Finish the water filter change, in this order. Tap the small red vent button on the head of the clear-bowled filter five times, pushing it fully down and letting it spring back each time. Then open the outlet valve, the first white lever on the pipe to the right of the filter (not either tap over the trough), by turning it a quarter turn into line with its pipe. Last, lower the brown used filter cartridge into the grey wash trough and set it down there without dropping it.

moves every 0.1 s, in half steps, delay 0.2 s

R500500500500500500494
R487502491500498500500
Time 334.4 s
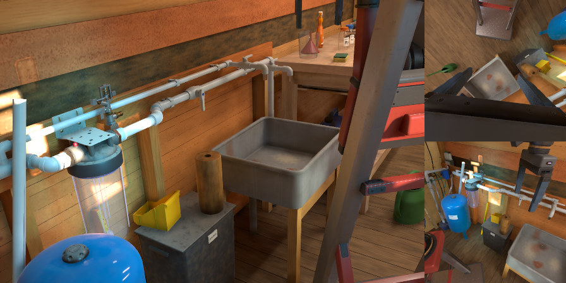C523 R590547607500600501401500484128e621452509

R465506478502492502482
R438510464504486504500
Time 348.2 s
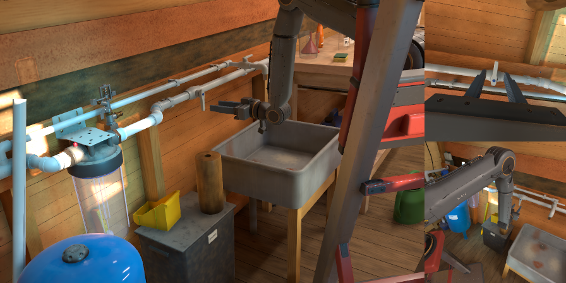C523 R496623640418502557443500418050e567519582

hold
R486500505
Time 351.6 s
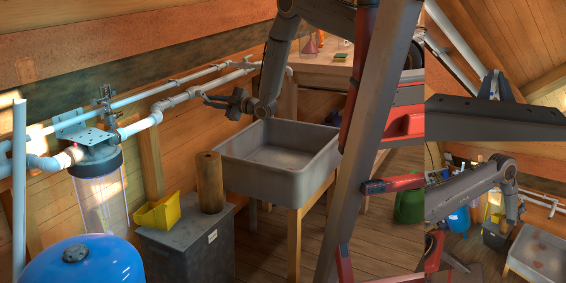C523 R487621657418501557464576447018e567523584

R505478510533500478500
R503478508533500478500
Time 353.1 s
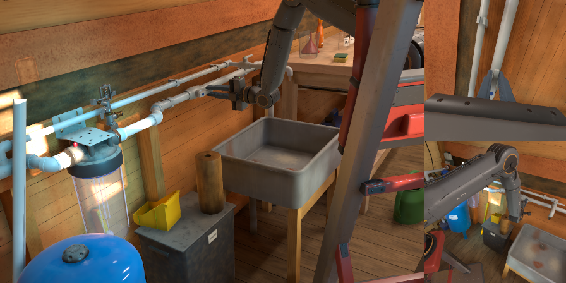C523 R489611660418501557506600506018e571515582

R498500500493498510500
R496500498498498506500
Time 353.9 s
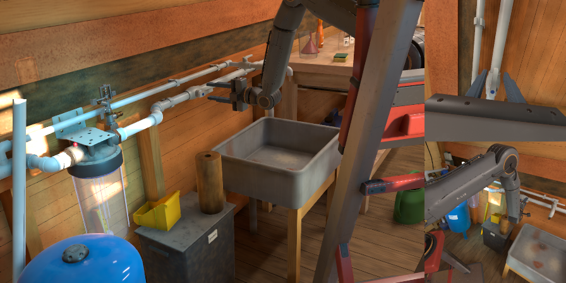C523 R491612658418501557501600501056e571515582

R538520462467514512500
R534524462465514512512
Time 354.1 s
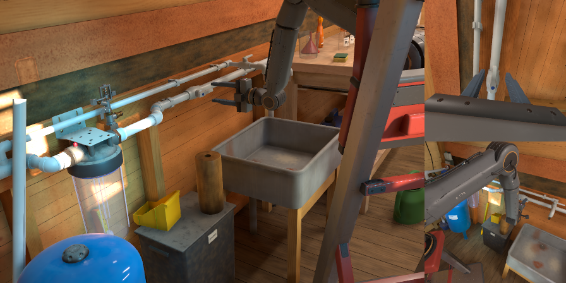C523 R496613654420503560498600493068e572513582

R527532460465514512500
R522536461465514512512
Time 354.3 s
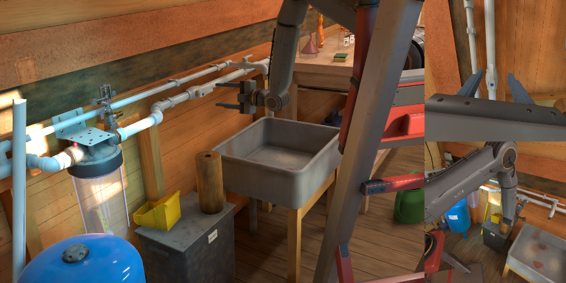C523 R500615650423507563493598481080e572510580

R514542461465514512500
R508544462465514512512
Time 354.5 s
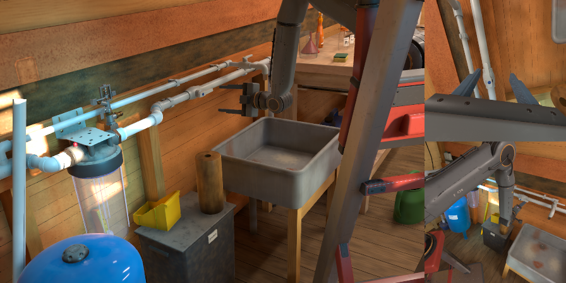C523 R502619646425512566487594469092e571509578

R502548462465514512500
R498550462465514512513
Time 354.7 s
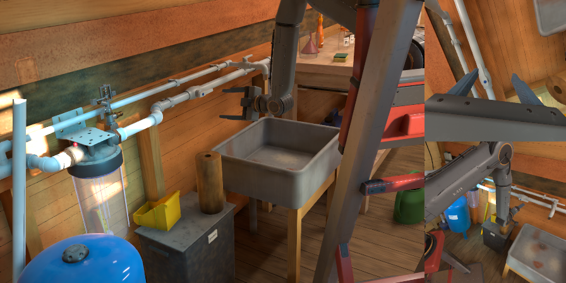C523 R504623642428517567481588457104e569508577

R496550464465514510500
R498548464465512510509
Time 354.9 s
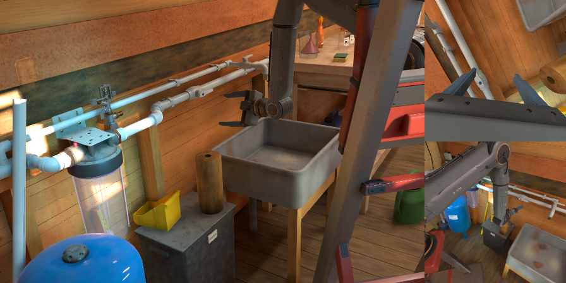C523 R504629638431523568475581447116e566509575

R498548464465512512500
R498550464465514512500
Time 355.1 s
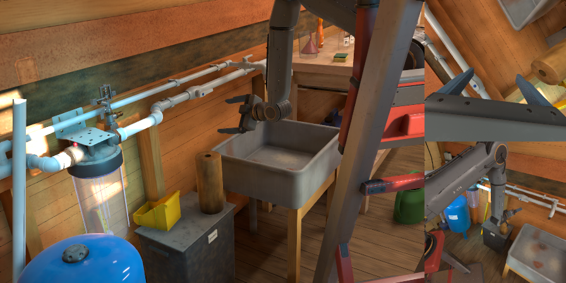C523 R504634634433529568469572439127e563509573

R496550462465514512500
R496550462463514512500
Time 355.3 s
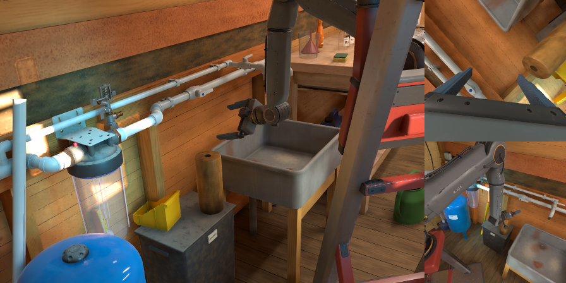C523 R503639630435535567462562431128e561510571

R496550462463514510500
R496548464465514510500
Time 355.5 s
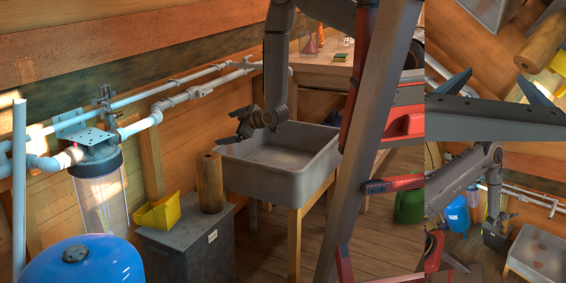C523 R503645626436541566456551426128e558511570

R496548462465514512500
R494548462465512512500
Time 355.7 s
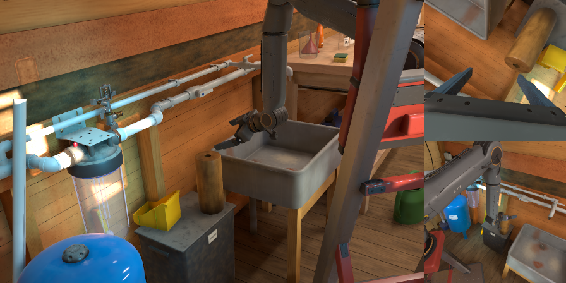C523 R503650622438547563450539422128e556512568

R494548462465512512500
R496546464467512510500
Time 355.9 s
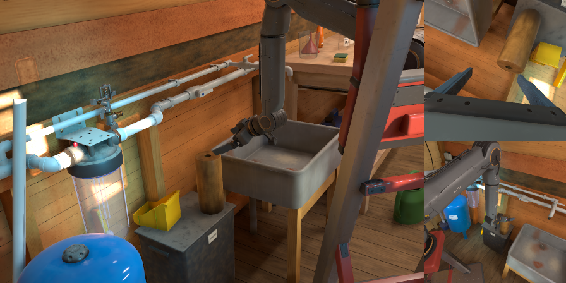C523 R502655618439552560445526421128e554513568

R498538468471510508500
R498530476478508507500
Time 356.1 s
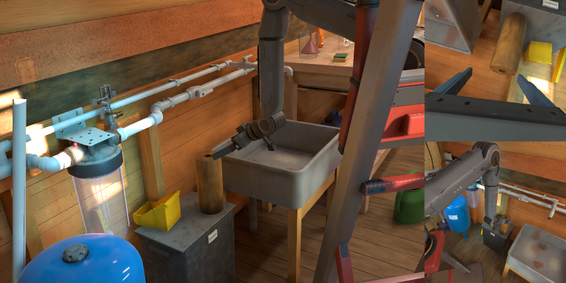C523 R501661614439557555440513421128e553515567

R499516486488504503500
hold
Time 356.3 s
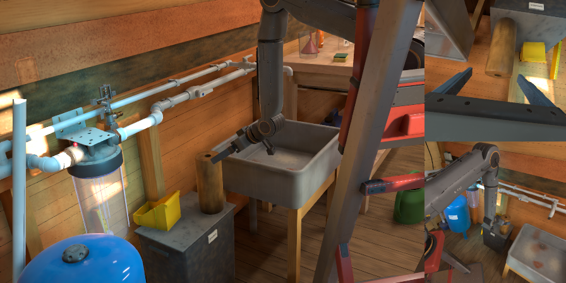C523 R501665610439560552437503422128e552517567

R500500500500500500500
hold
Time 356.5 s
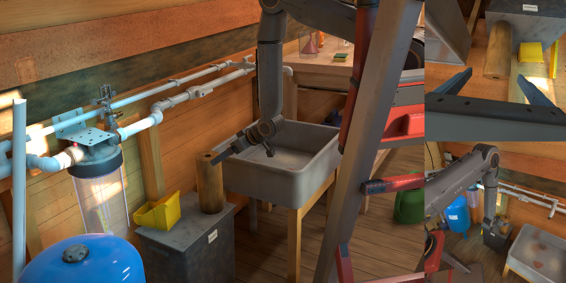C523 R501666609440562550436500423128e551518567

R498500502
R485508509
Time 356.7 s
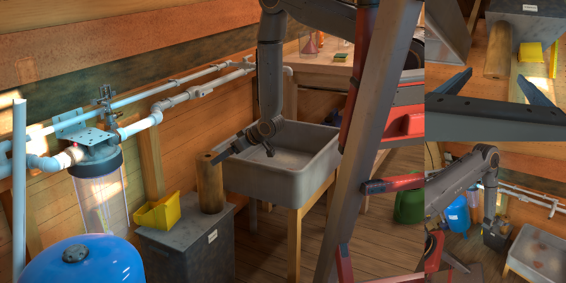C523 R501666609440562551436500423128e551518567

R471522516
R456536525
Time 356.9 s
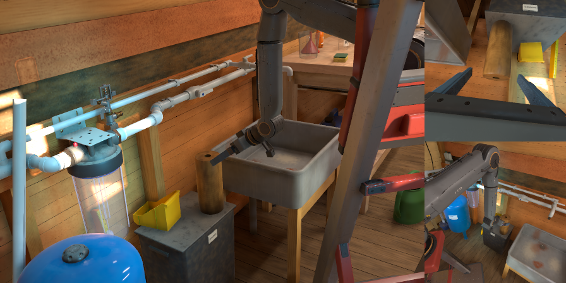C523 R501666610440562551436500423128e551518567

R448544533
R443548539
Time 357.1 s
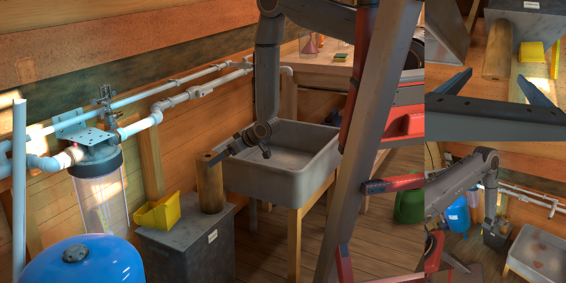C523 R497669612439561551436500423128e550520567

R447548539
R454544535
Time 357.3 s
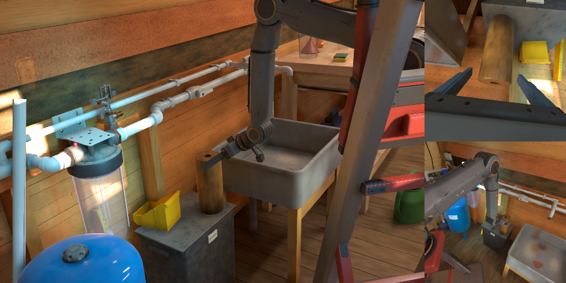C523 R491674616440562551436500423128e548526567

R462538530
R473528522
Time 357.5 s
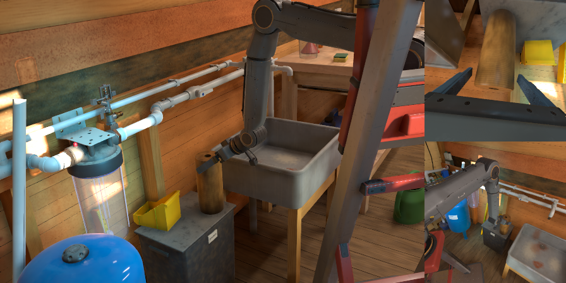C523 R485679620440562551436500423128e546532568

R481520517
R489510509
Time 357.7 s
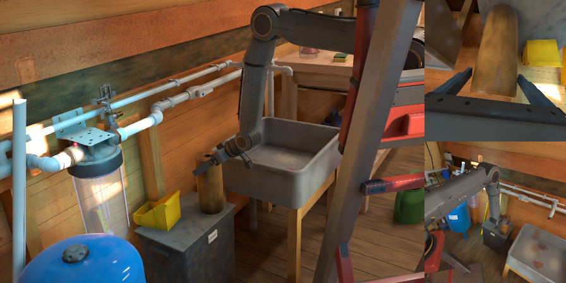C523 R481683623440562551436500423128e545537569

hold
hold
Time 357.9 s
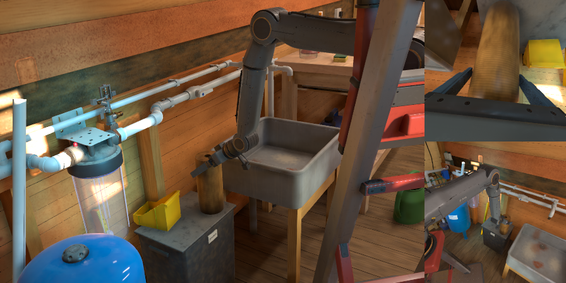C523 R479685625440562551436500423128e545540569

R500500500500500500471
hold
hold
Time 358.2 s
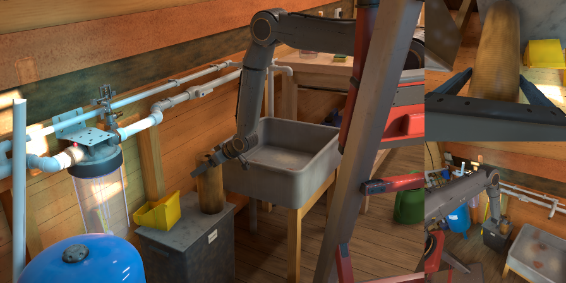C523 R479685625440562551436500423128e545541569

hold
hold
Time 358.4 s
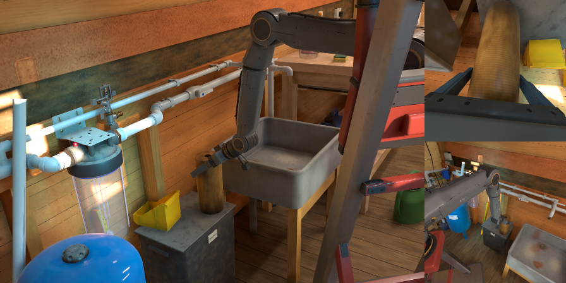C523 R479685625440562551436500423113e545541569

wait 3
R502482498
R504464498
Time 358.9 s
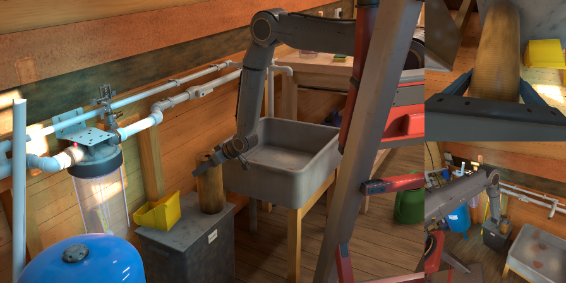C523 R479685625440562551436500423107e545541569

R504434500
R510414497500502500500
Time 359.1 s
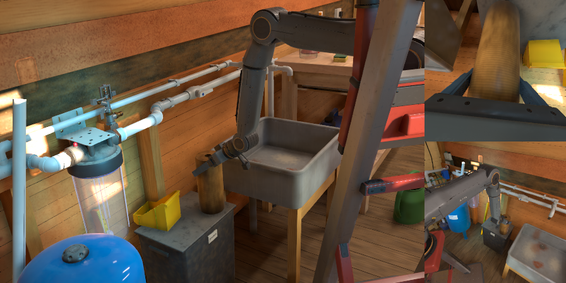C523 R480684624440562551436500423107e545540569

R514394495500504502500
R518390495500506502500
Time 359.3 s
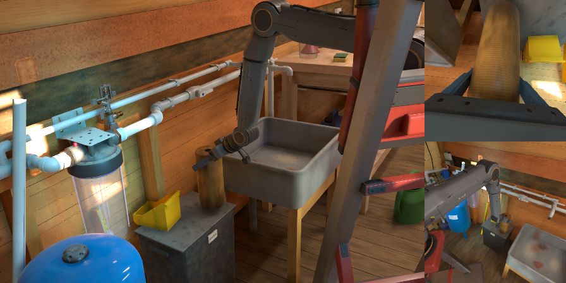C523 R480677624440562551436500423107e546534569

R522388497500506500500
R528390500502506500500
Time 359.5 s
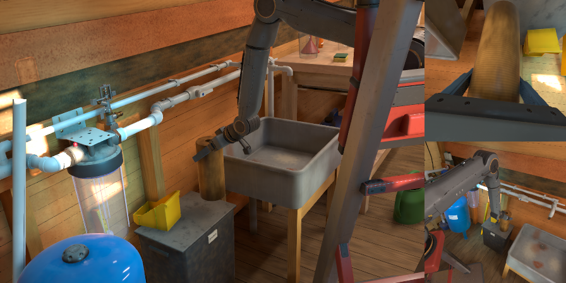C523 R482665623440562551434500424107e548524567

R543400517502506502500
R558416538500506502500
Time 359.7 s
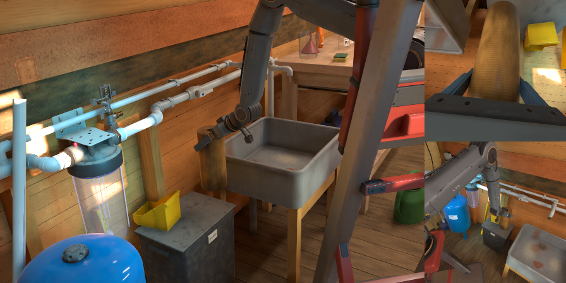C523 R485654623442562553433500426107e551513564

R571436557500506500500
R574450565502506500500
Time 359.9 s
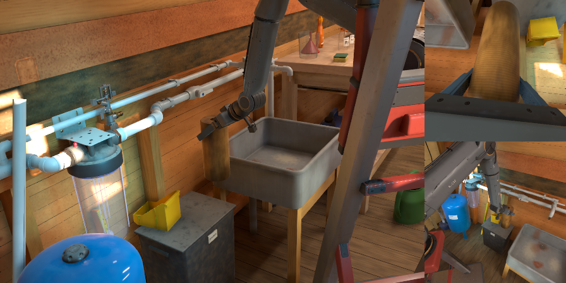C523 R490644625443562554431500427107e556504562

R580464573500506500500
R579474575500506500500
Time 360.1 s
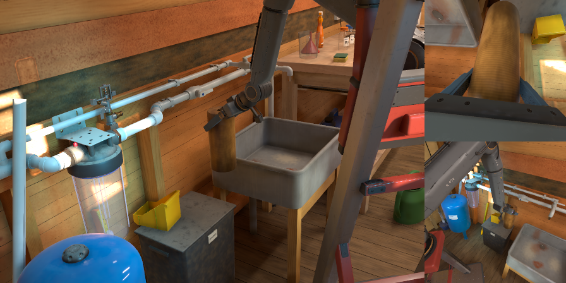C523 R498638631444562555430500429107e563498563

R579482577502506500500
R579488577502508500500
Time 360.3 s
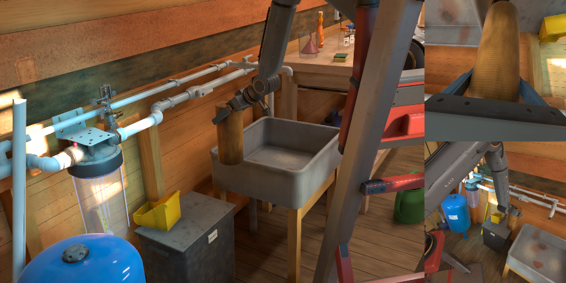C523 R506635640445562556429500430107e569495567

R579492577500508500500
R577496577500506500500
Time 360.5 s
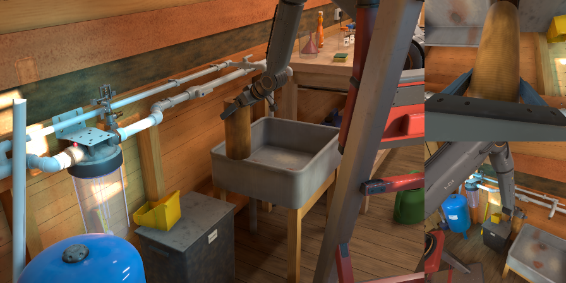C523 R515634648446561558427500431107e575494570

R577506577500506500500
R577516575500506500500
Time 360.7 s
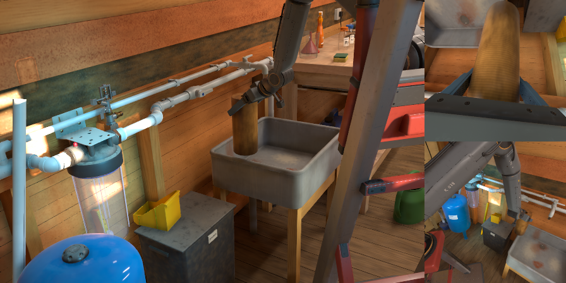C523 R523633656448562559425500433107e581494574

R574530571500506500500
R570544568500508500500
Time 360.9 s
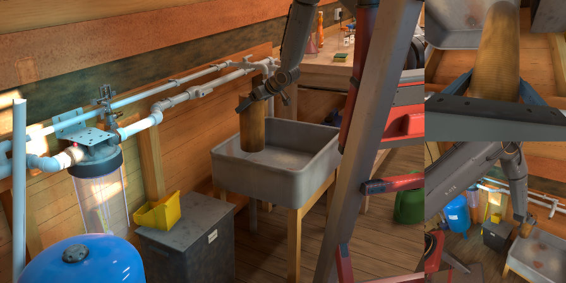C523 R532635665449562560424500435107e586496579

R560560560500508500500
R555574552500506500500
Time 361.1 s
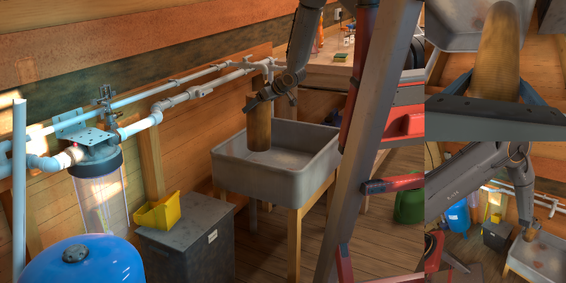C523 R539639673450562561423500436107e591500583

R546588541500506500500
R536594532500506500500
